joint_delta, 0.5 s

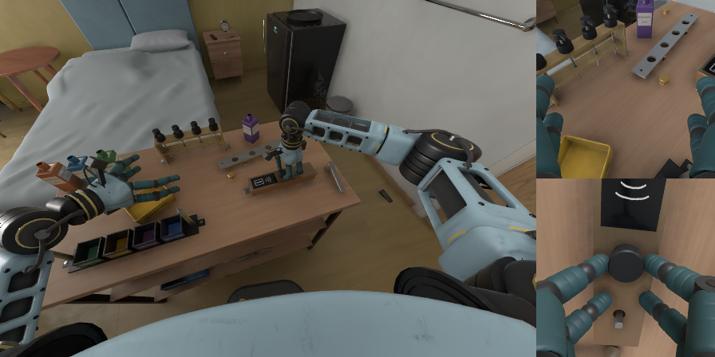R joints 74 34 -84 90 -104 87 -142, 500 -132 58, 0 0 -100, 96 29 0, 25, tips 19 -20 132, 19 21 131, -19 20 131, -19 -21 131. L joints -26 35 26 142 -114 56 -112, 440 247 192, 76 -47 -44, -56 -82 -9, 112, tips 19 66 131, 19 -66 131, -19 -66 131, -19 66 131. Torso joints 679. Base. Camera 124 -10 568, 57 -8 -82, -14 -99 0

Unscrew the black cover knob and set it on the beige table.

R514488491481510499310482t500513494i500478492m500479492r500521493 B500500500
